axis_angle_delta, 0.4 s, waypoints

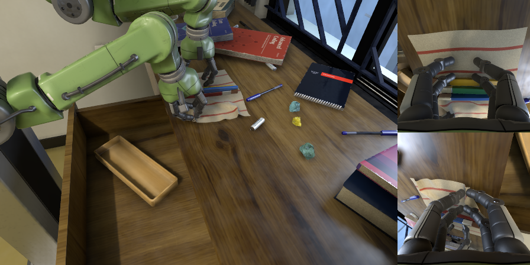R 415 -101 827, 35 21 -91, -93 15 -33, 0, tips 18 -4 148, 18 12 148, -18 5 149, -18 -7 148. L 470 43 818, 1 9 -100, 99 -14 0, 34, tips 18 25 147, 18 -25 146, -18 -25 147, -18 25 147. Base. Camera 265 -617 1256, 22 69 -69, 95 -30 0

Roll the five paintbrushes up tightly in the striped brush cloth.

right gripper: 0.0; thumb: 0.0 0.7 -0.3; index: 0.0 -1.1 -0.4; middle: 0.0 -1.1 -0.5; ring: 0.0 1.1 -0.4
left position: 0.0 -0.6 0.1; rotation: -0.99 -0.06 -0.12 0.1; gripper: 3.4; thumb: 0.0 -0.1 -0.1; index: 0.0 0.0 0.0; middle: 0.0 0.0 0.0; ring: 0.0 0.0 0.0
base: 0.0 0.0 0.0
